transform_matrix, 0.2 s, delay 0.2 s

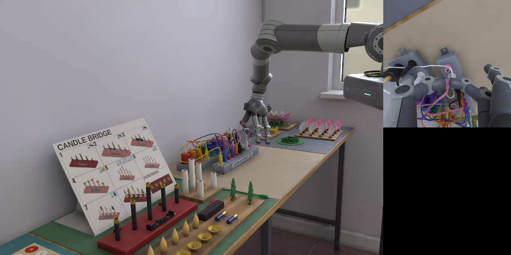R 355 -578 92, 21 7 -97, -43 90 -3, 5, tips 0 -15 157, 30 93 177, 0 14 161, -30 94 177. Base. Camera 798 1182 570, -9 -97 -23, -99 10 -4
matrix: -0.878 -0.430 0.212 0.355 -0.425 0.903 0.071 -0.578 -0.222 -0.028 -0.975 0.092; gripper: 0.005; thumb: 0.000 -0.015 0.157; index: 0.030 0.093 0.177; middle: 0.000 0.014 0.161; ring: -0.030 0.094 0.177
base: 0.000 0.000 0.000

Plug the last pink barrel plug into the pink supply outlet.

matrix: -0.914 -0.403 0.057 0.310 -0.400 0.915 0.052 -0.563 -0.073 0.025 -0.997 0.130; gripper: 0.000; thumb: 0.000 -0.009 0.154; middle: 0.000 0.000 0.153; ring: -0.030 0.093 0.177
